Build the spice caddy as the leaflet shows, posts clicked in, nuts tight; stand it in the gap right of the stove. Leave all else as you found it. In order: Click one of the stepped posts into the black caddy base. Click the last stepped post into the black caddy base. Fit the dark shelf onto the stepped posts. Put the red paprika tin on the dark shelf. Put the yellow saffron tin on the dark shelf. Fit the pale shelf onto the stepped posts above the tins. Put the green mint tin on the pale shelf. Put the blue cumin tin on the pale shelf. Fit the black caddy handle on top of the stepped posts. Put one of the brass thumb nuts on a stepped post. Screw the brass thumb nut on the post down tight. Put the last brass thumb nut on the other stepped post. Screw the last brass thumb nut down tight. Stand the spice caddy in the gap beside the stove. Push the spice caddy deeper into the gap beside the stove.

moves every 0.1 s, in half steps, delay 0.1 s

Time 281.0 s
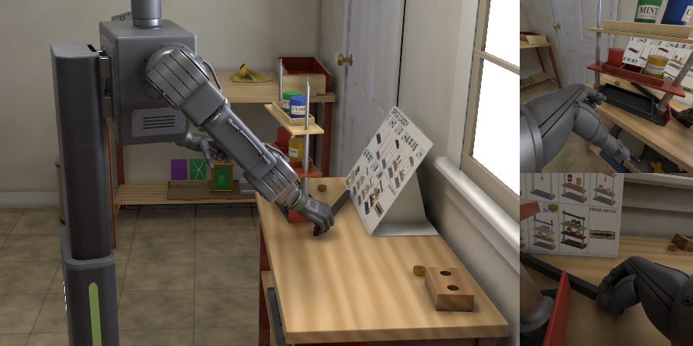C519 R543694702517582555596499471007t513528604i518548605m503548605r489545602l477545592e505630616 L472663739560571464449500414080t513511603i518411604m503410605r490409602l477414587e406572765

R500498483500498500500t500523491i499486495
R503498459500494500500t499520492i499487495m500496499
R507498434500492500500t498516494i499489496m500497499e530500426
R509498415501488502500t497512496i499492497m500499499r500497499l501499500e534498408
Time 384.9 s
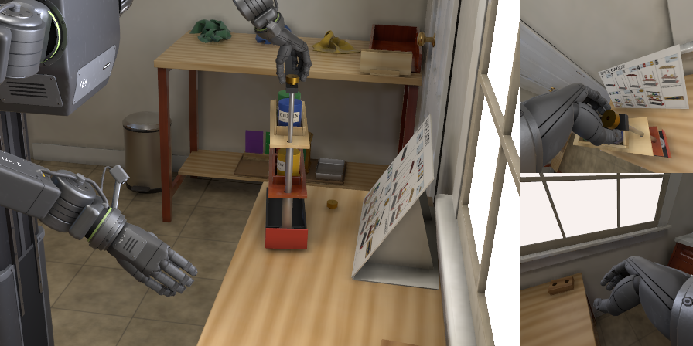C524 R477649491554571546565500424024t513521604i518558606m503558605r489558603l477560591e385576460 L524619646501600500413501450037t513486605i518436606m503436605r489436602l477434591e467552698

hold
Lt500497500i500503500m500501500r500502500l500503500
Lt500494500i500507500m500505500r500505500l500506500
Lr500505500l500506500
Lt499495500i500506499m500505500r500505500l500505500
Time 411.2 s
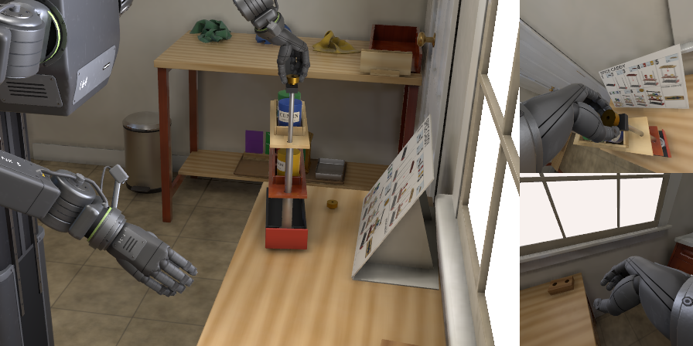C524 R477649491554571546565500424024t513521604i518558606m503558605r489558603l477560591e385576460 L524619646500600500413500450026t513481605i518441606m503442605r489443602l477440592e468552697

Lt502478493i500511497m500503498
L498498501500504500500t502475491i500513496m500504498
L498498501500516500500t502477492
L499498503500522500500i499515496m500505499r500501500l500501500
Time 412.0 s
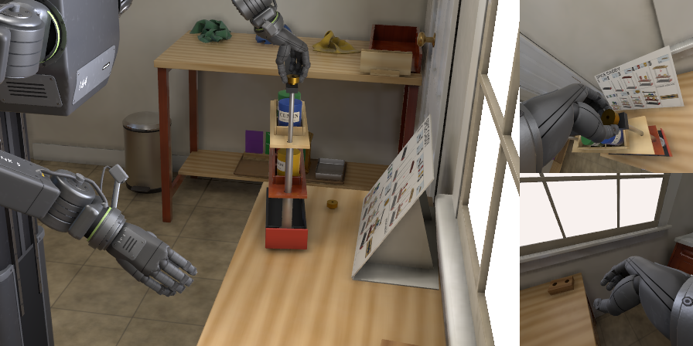C524 R477649491554571546565500424024t513521604i518558606m503558605r489558603l477560591e385576460 L524619646500600500409500459022t514478604i518442606m503443605r490447602l477445592e466553699

Lt501480494i499513496
Lt500483495i499511497
Lt500493498i500505499m500501499
Lt501500500i500499500m499500500
Lt500501500m499499500r500499500l500499500
Lt500501500i500498500m500498500r500497500l500497500
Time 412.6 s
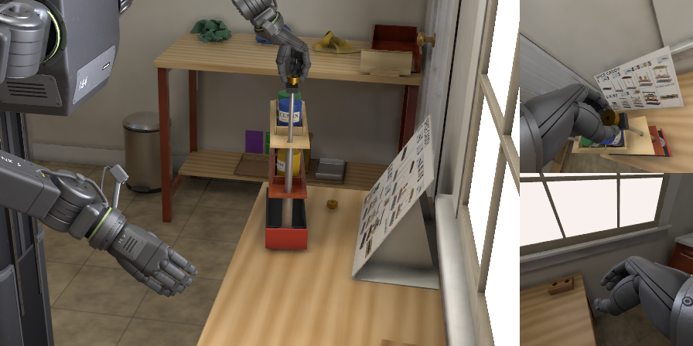C524 R477649491554571546565500424024t513521604i518558606m503558605r489558603l477560591e385576460 L524619646500600500409500459025t513480605i518441606m503443605r490447602l477445592e465553699

Lt500501500i500497500m500497500r500496500l500496500
Lt500504499i500495500m500495500r500494500l500494500
Lt500506500m500495501r500491500l500491500
Lt500504500
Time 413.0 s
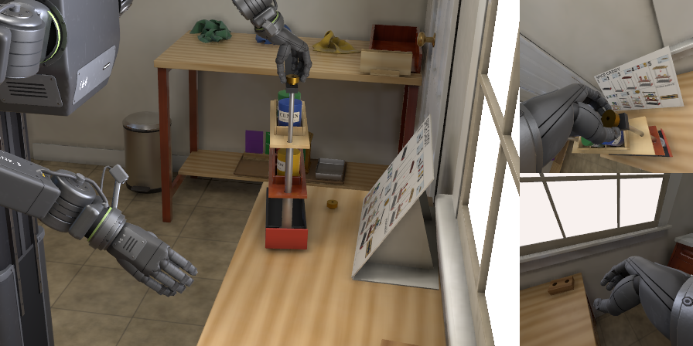C524 R477649492554571546565500424024t513521604i518558606m503558605r489558603l477560591e385576460 L524619646500600500409500459032t513483604i518437606m503439605r490442602l477440592e465553699

hold
hold
L497498499500492500500t500499500
L497498499500480500500
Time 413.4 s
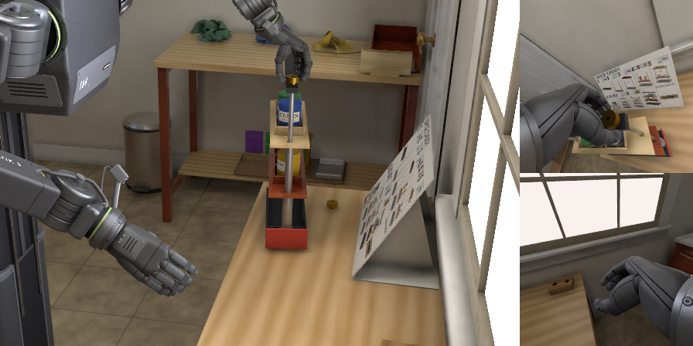C524 R477649492554571546565500424024t513521604i518558606m503558605r489558603l477560591e385576460 L524619646500600500409500459037t513486604i518436606m503436605r489436602l477434592e465553699

L498500501500480500500
hold
L498500501
hold
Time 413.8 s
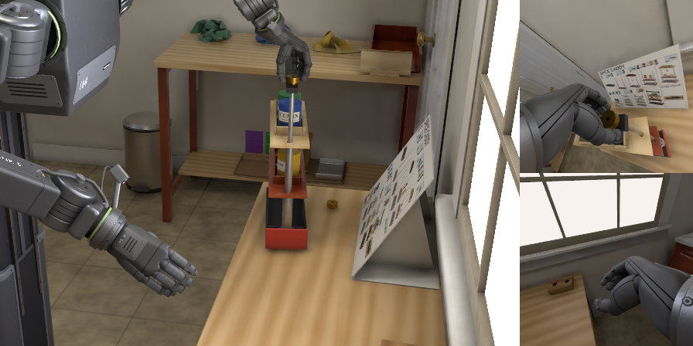C524 R477649491554571546565500424024t513521604i518558606m503558605r489558603l477560591e385576460 L524619646500600500413500451036t513485604i518436606m503436605r489436602l477434592e467552698

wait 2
Lt499498500i500503500m500502500r500502500
Lt499495500i500506500m500505500r500505500l500504500
Lm500505500r500505500
Lt500496500i500506500m500506500r500506500
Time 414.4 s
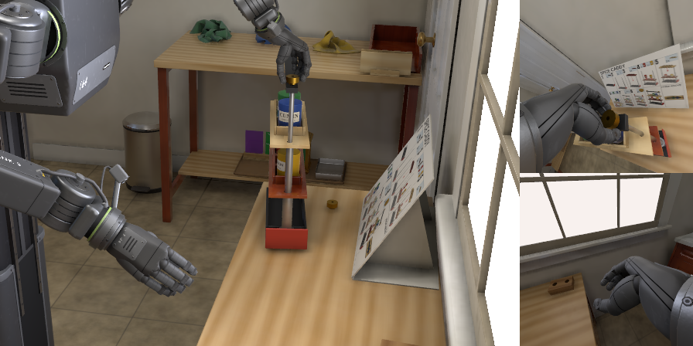C524 R477649492554571546565500424024t513521604i518558606m503558605r489558603l477560591e385576460 L524619646500600500413500450032t513483604i518438606m503438605r490438602l477435592e468552697

Lt500496500l500504500
Lt500498499m500501499r500506500l500507500
Lt501491498i499505498m500501499l500507500
Lt501486496i499508497m500502498
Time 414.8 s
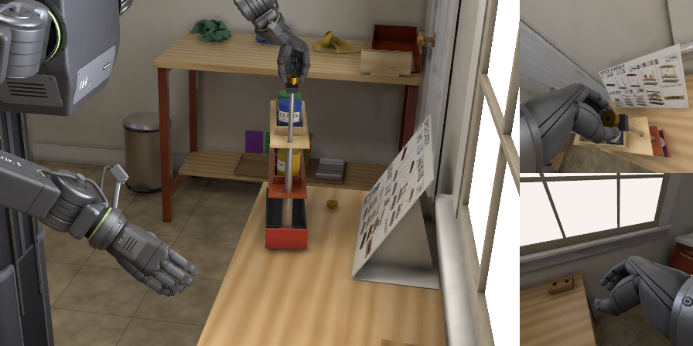C524 R477649492554571546565500424024t513521604i518558606m503558605r489558603l477560591e385576460 L524619646500600500413500450025t512481605i518442606m503443605r490444602l477441592e468552697

hold
L497498502500508500500t501485496i499509498m500503499
L497498502499520498500
L498498501499520498500t501484496i500511497m501504499r500501500l500501500
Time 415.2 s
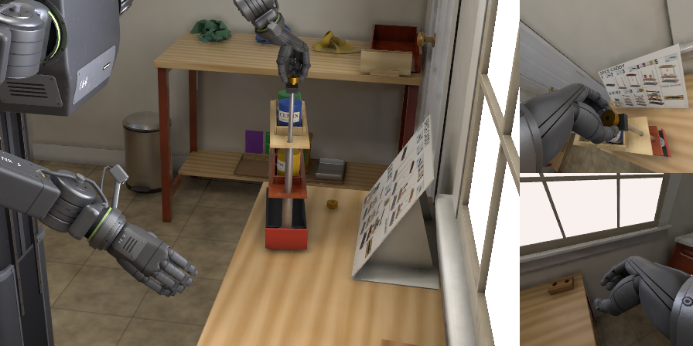C524 R477649491554571546565500424024t513521604i518558606m503558605r489558603l477560591e385576460 L524619646500600500413500451023t513479604i518442605m503444604r490447602l477445592e467552698

Li500512497r500502500
L498498501500506500500t501484496m501505499l500502500
L498498501
Lt501483495
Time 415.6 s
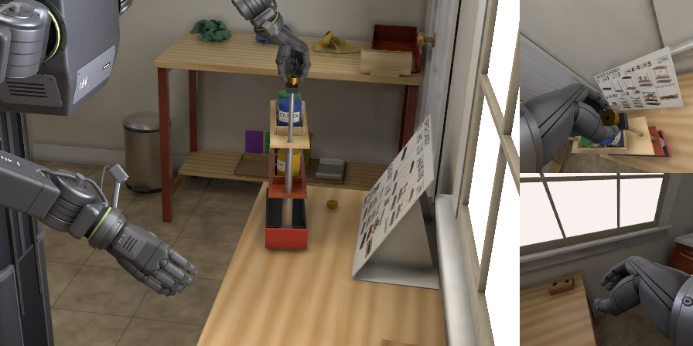C524 R477649492554571546565500424024t513521604i518558606m503558605r489558603l477560591e385576460 L524619646501600500409500459023t513478604i518442605m504444605r490449602l477447592e465554699

hold
Lt500490497i499507498m500503499
Lt500498500i500501500m500501500
Lt500501500i500499500m500499500r500499500l500499500
Lt500501500i500499500m500498500r500498500l500498500
Lt500501500i500498500m500497500r500497500l500497500
Lt500502500i500497500m500497500r500497500l500496500
Lt500505500i500495500m500495500r500491500l500491500
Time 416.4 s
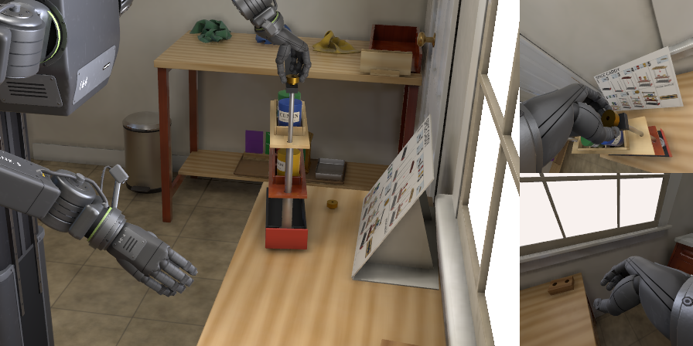C524 R477649492554571546565500424024t513521604i518558606m503558605r489558603l477560591e385576460 L524619646500600500409500459028t513481604i518440606m503441605r490447602l477445592e465554700

Lm500495500r500489500l500489500
Lt500503500
hold
L498500501500496500500
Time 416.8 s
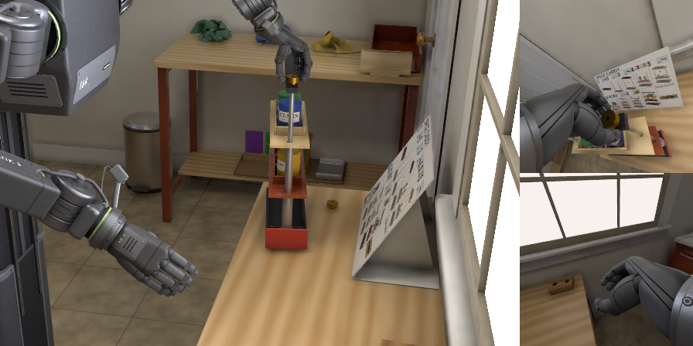C524 R477649492554571546565500424024t513521604i518558606m503558605r489558603l477560591e385576460 L524619646500600500409500459037t513485604i518436606m503436605r489436602l477434592e465554700

L498500501500486500500e513484487
L498498501500478500500l499500500
L498498501
hold
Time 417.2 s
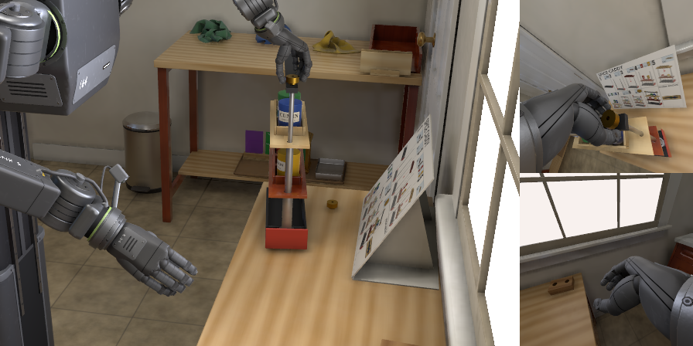C524 R477649492554571546565500424024t513521604i518558606m503558605r489558603l477560591e385576460 L524619646500600500412500452037t513486604i518436606m503436605r489435602l477434592e467552698

hold
hold
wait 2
Lt500496500i499506500m500504500r500505500l500503500
Lt500495500m500505500l500504500
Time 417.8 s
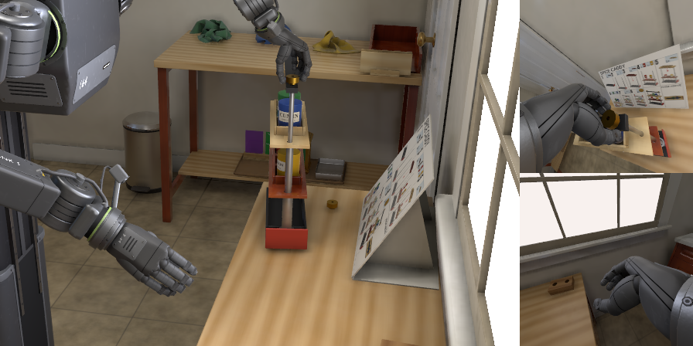C524 R477649492554571546565500424024t513521604i518558606m503558605r489558603l477560591e385576460 L524619646500600500413500450037t513486604i518436606m503436605r489435602l477434592e468551697

Lt500495500i500506500r500505500l500504500
Lt500496500i500505500m500505500r500505500l500504500
Lt500496500m500504500l500505500
Lt500498500i500503499m500500499r500506500l500507500
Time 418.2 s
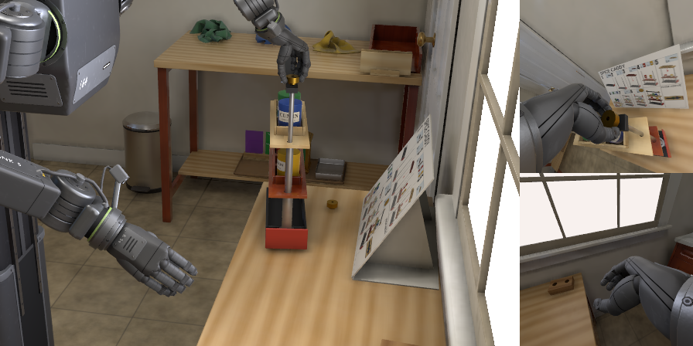C524 R477649491554571546565500424024t513521604i518558606m503558605r489558603l477560591e385576460 L524619646500600500413500450027t513481604i518442606m503441605r490441602l477438592e468551697

Lt501489497i500508497m500501499
Lt502480494i500512496m500503499
L496500501500504500500t502477493i499514496m500504499
L498498501500514500500t502478493i499515496m500505499r500501500l500501500
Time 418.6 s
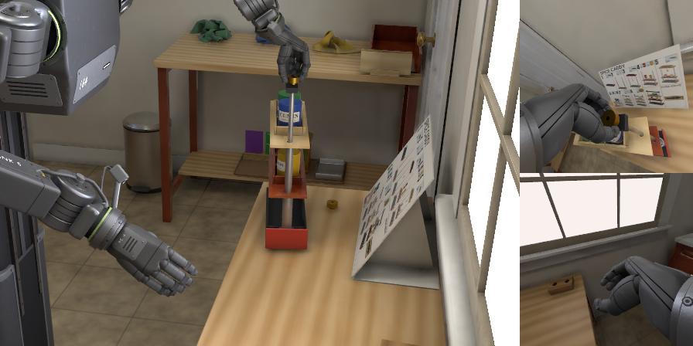C524 R477649491554571546565500424024t513521604i518558606m503558605r489558603l477560591e385576460 L524619646500600500413500450023t513479604i518443605m503443604r490447602l477445592e468551697

L498498501500520500500t502478493i499516496r500502500l500502500
L499498503500518500500m501506498
Lt502479493
L498500501t501482494i499513496m500504499
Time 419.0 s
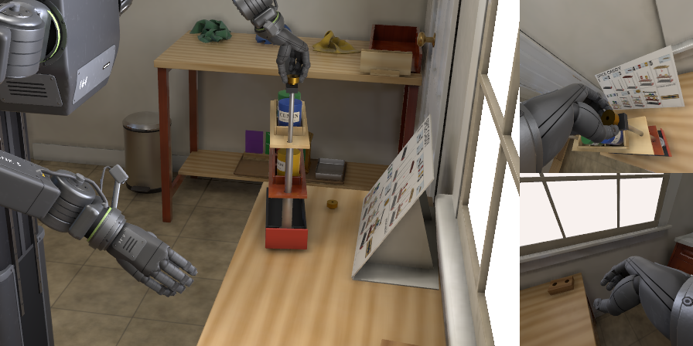C524 R477649491554571546565500424024t513521604i518558606m503558605r489558603l477560591e385576460 L524619646500600500409500458022t513478604i518443606m503444605r490449602l477447592e466553699

Lt501485496i499511497m500503499
Lt500487496i499510497m500502499
Lt500490498i499508498
Lt500496499i500503499m500501500
Lt501500500i501500500m500500501
Lt500501500i500499500m500499500r500499500l500499500
Lt500501500i500498500m500498500r500497500l500497500
Lt500502500i500498500m500497500r500496500l500496500
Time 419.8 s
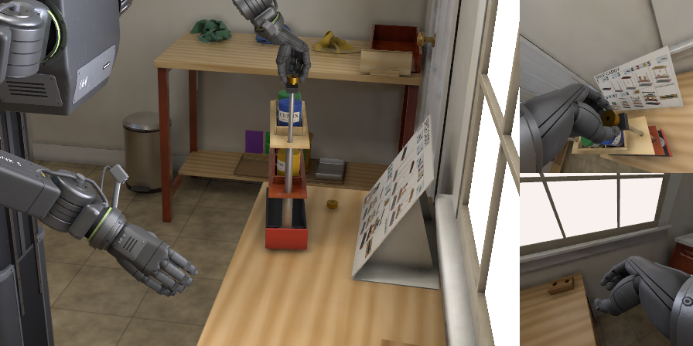C524 R477649492554571546565500424024t513521604i518558606m503558605r489558603l477560591e385576460 L524619646500600500409500460026t513481605i519441606m503443605r490449602l477447592e465553699

Lt500504500i500495500m500495500r500494500l500494500
Lt500505500i499495500m500495500r500489500l500489500
Lm500496500
Lt499502500
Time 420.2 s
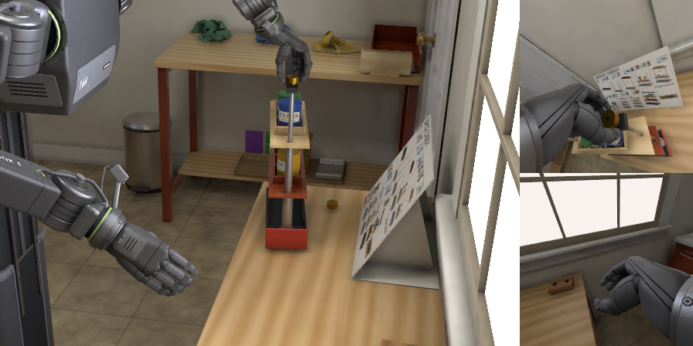C524 R477649492554571546565500424024t513521604i518558606m503558605r489558603l477560591e385576460 L524619646500600500409500460035t513485604i518436606m503438605r489439602l477437592e465553699

hold
L497498502499490498500i500500499
L497498502499480498500
L498498501500478500500
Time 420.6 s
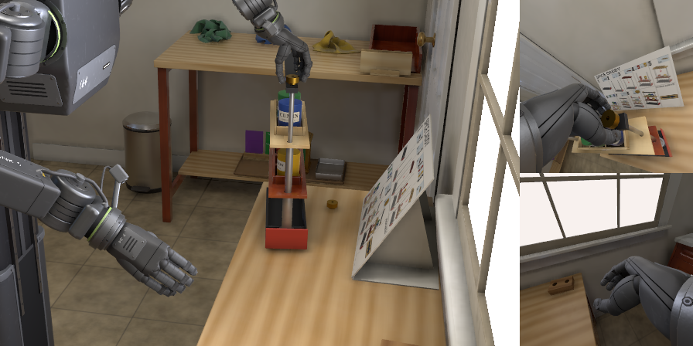C524 R477649492554571546565500424024t513521604i518558606m503558605r489558603l477560591e385576460 L524619646500600500410500457037t512486604i518436605m503436605r489436602l477434592e466553699

hold
hold
hold
hold
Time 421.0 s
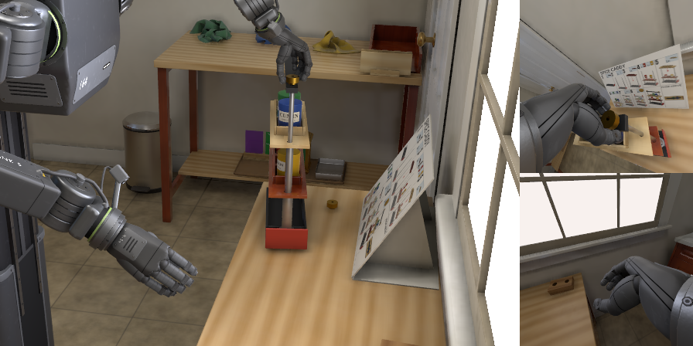C524 R477649491554571546565500424024t513521604i518558606m503558605r489558603l477560591e385576460 L524619646500600500413500450037t512486604i518435605m503436605r489436602l477434592e468552697

hold
Lt500498500i500501500m500501500r500502500
Lt500495500i500506500m500505500r500505500l500506500
Lt500495500i500509500r500505500l500509500
Lt500495500i500504500m500505500r500506500l500503500
Lt500496500i500504500m500504500l500504500
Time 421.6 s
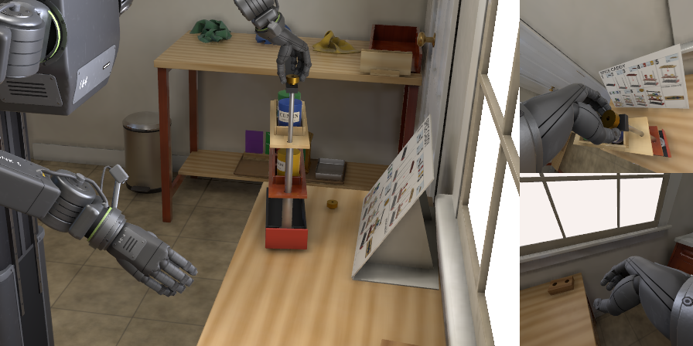C524 R477649491554571546565500424024t513521604i518558606m503558605r489558603l477560591e385576460 L524619646500600500413500450029t513482605i518441605m503440605r490440602l477439592e468552697

Lt500501500i500499500m500501500r500504500
Lt501493498i500504499r500504500l500505500
Lt501484496i499508498m500502499
Lt502477493i499512497m501505498
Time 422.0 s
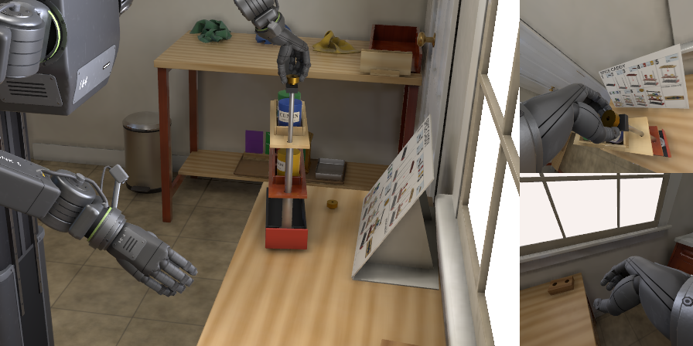C524 R477649492554571546565500424024t513521604i518558606m503558605r489558603l477560591e385576460 L524619646500600500413500450026t513481604i518442605m503443605r490445602l477443592e468552697

L498500501500510500500
L498500501500520500500t502478493i500514497m500506499r500502500l500502500
L499500503499522498500i500515496
Lm500506498
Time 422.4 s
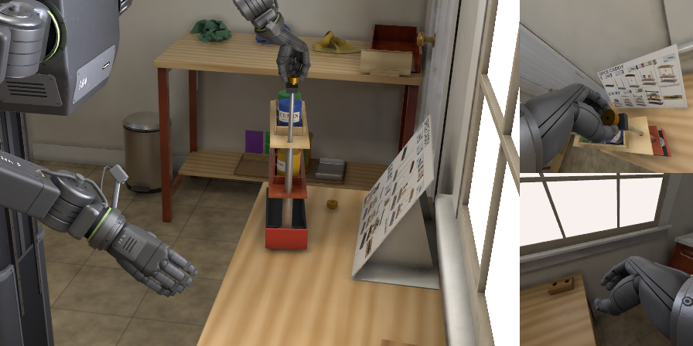C524 R477649491554571546565500424024t513521604i518558606m503558605r489558603l477560591e385576460 L524619646500600500411500454022t513478604i517442605m503444605r490447602l477445592e467553698

Lt502479493i499514496
L498500501t502481494i499511497m501504498
Lt501483495m500503499
Lt501484495
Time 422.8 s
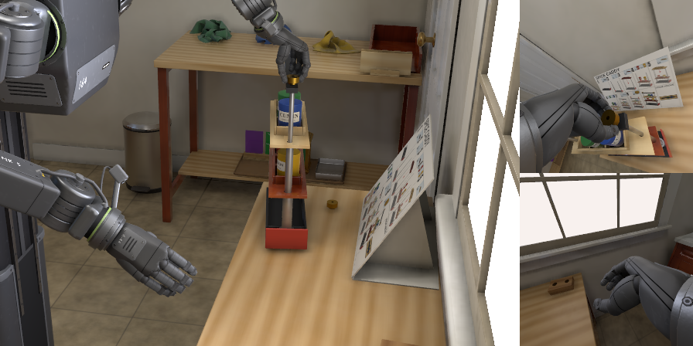C524 R477649491554571546565500424024t513521604i518558606m503558605r489558603l477560591e385576460 L524619646501600500409501459022t513478604i517442605m503444605r490448602l477447592e465554700

Lt501490498i500507499m500502500
Lt500498500i500501500m500501500
Lt500501500i500499500m500499500r500499500l500499500
Lt500501500i500498500m500498500r500498500l500498500
Lt500501500i500498500m500497500r500497500l500497500
Lt500502500i500497500m500497500r500497500l500497500
Lt500506500i500495500m500495500r500491500l500491500
Li500497500m500495500r500490500l500490500
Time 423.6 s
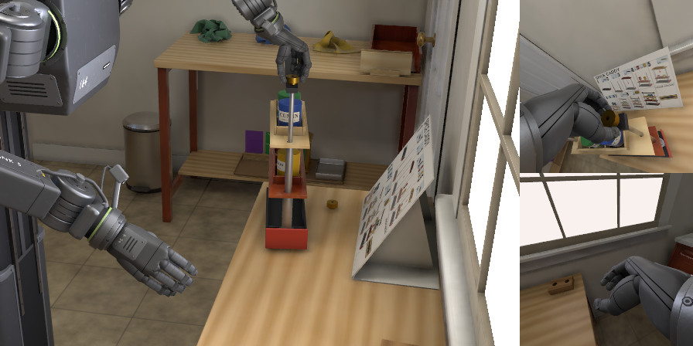C524 R477649491554571546565500424024t513521604i518558606m503558605r489558603l477560591e385576460 L524619646501600500409500460030t512482605i518439606m503440605r490445602l477443592e465554700

Lt500503500
hold
L498498501500496500500
L497500502500484500500e513484484
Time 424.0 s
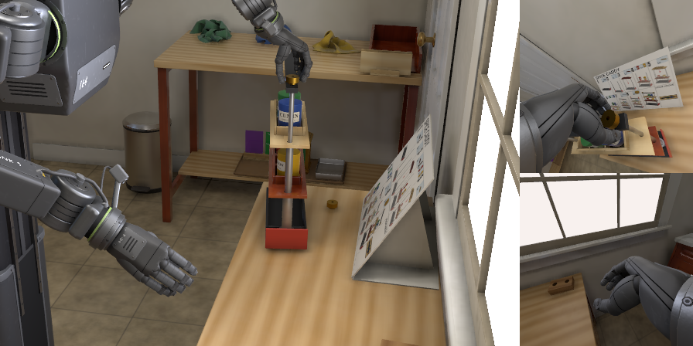C524 R477649492554571546565500424024t513521604i518558606m503558605r489558603l477560591e385576460 L524619646501600500409500459037t512486605i518436606m503436605r490436602l477434592e465554700

L496500501500478500500
hold
hold
L498498501500496500500
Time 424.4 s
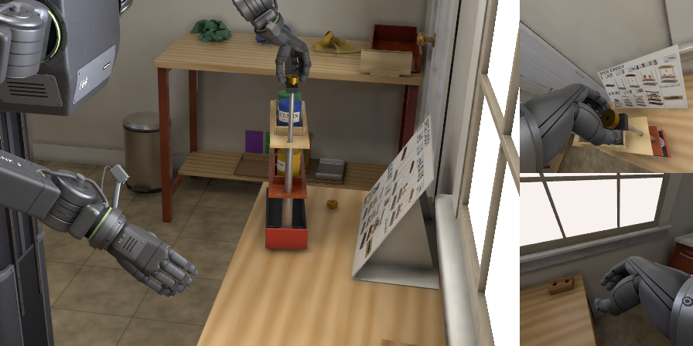C524 R477649491554571546565500424024t513521604i518558606m503558605r489558603l477560591e385576460 L524619646501600500413500451037t512486605i518436606m503436605r490436602l477434592e467552698

hold
hold
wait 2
Lt500494500i500506500m501504500r500505500l500502500
Lm501505500l500508500
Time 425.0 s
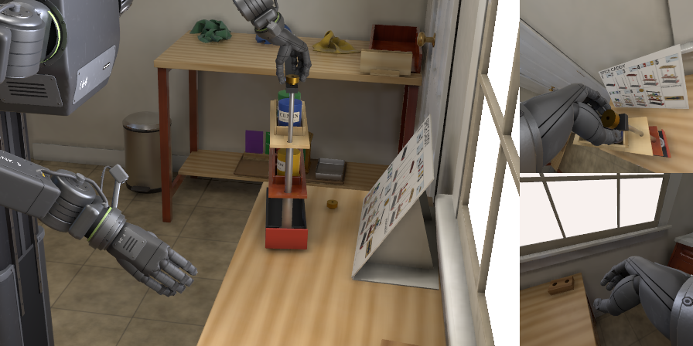C524 R477649492554571546565500424024t513521604i518558606m503558605r489558603l477560591e385576460 L524619646501600500413500450037t512486605i518436606m503436605r490436602l477434592e468551697

Lt500494500i500506500m500505500r500506500
Lt500495500i500504500m500505500r500505500l500503499
Lt500497499i500503499m499500500r500506500l500505499
Lt501488497i500508498m500501499
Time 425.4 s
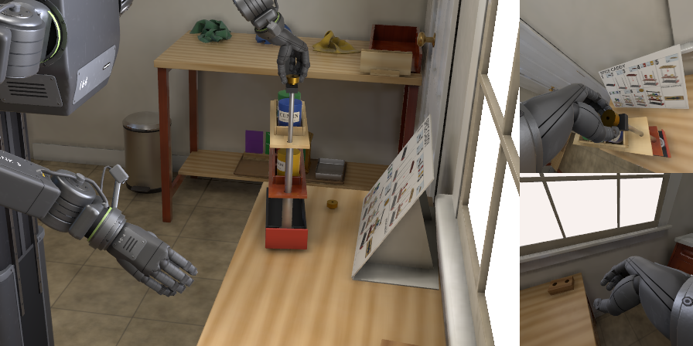C524 R477649492554571546565500424024t513521604i518558606m503558605r489558603l477560591e385576460 L524619646501600500413500450025t512480605i518442606m503443605r490443602l477441592e468551697

Lt502480493i500512496m500503498
Lt502477493i499514496m500505499
L498498501500504500500t503478493i499515496m500505499r500501500
L498498501500516500500r500502500l500502500
L498498501500522500500i499516495
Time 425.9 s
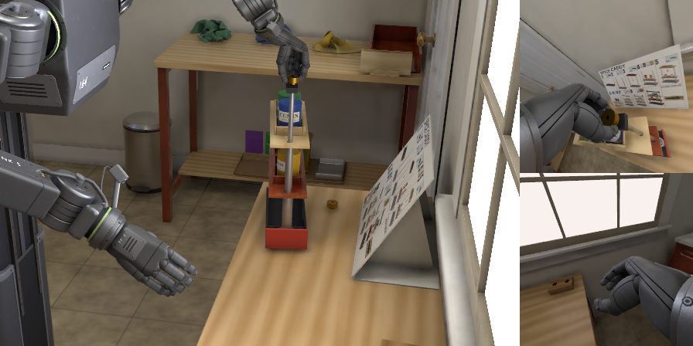C524 R477649491554571546565500424024t513521604i518558606m503558605r489558603l477560591e385576460 L524619646501600500413500450022t512478604i518442606m503443605r490447602l477445591e467552697

L498498501500518500500t502480493i499515495
Lt502481494i500514496m501503499
Lt501482494
Lt501483495i500513496
